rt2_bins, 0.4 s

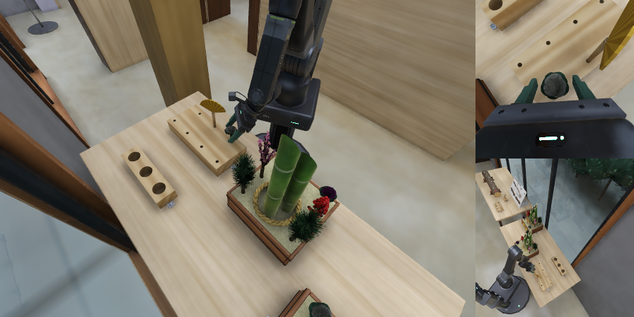R 354 -175 111, 26 -51 -82, -89 -45 0, 71. Camera 880 38 736, -55 -19 -82, -33 95 0

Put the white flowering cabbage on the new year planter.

0 128 128 128 128 128 128 169
